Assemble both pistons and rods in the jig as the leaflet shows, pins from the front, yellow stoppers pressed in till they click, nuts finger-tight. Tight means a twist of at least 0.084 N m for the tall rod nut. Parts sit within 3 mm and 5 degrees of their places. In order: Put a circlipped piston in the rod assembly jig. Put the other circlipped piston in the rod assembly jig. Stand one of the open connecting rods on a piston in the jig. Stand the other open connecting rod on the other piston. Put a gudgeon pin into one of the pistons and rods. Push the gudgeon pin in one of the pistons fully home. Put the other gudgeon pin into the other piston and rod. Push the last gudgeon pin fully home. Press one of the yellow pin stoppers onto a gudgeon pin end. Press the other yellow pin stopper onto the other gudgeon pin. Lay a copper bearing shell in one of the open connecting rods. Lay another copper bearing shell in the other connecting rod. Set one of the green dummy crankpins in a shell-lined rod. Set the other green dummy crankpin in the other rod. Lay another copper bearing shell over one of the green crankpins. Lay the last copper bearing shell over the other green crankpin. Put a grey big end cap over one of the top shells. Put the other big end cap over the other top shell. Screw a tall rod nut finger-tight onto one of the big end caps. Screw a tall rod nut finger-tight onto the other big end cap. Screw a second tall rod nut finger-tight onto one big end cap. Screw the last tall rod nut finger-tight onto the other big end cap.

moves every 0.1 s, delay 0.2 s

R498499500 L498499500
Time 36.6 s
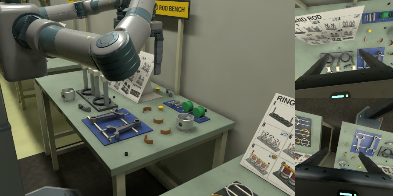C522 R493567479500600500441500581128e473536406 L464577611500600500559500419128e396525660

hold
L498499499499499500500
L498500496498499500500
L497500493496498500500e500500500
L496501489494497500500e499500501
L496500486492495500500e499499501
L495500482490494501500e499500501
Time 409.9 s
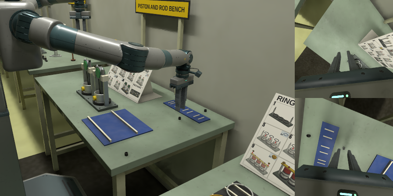C522 R539638544500600500427500432030e481555482 L388573693500600499600500495026e307515718

L494497515500482500500
L496498510500489500500
hold
hold
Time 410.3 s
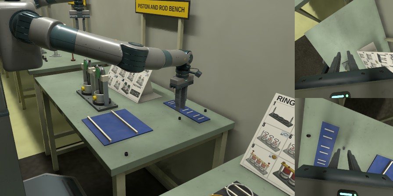C522 R539638544500600500427500432030e481555482 L386573700500600499597500523026e303516718

hold
hold
hold
hold
R499499499 L499499498
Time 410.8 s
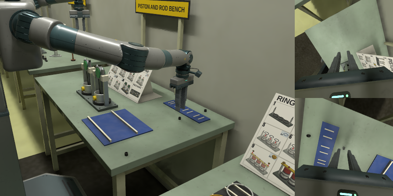C522 R539638544500600500427500432030e481555482 L386573701500600499596500528026e302516718

hold
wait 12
R500507499500501500500
R500516500500502500500
R499526500
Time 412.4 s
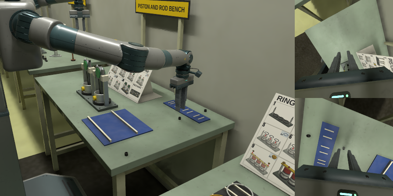C522 R539638544500600500427500432030e481555482 L386572701500600499596500528026e302516718

R499530500500502500500
R499527500
R499522499
R500513499
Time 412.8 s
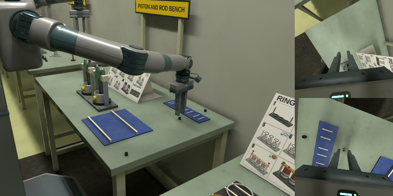C522 R539646544499600500426500433030e481560484 L386573701500600499596500528026e302516718

R499507499
hold
hold
hold
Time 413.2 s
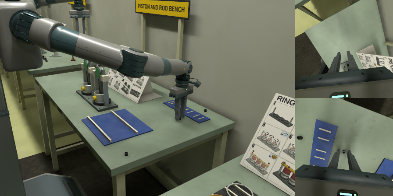C522 R539650544500600500425500433030e480561485 L386572701500600499596500528026e302516718

R499499500500500499470
hold
hold
hold
hold
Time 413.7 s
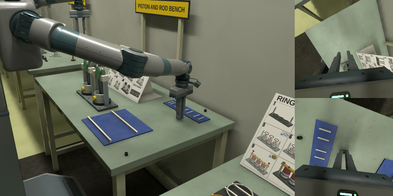C522 R539650544500600500425500433012e480561485 L386572701500600499596500528026e302516718

hold
R499490499
R499480500
R496465501500497500500
R491454503500493500500
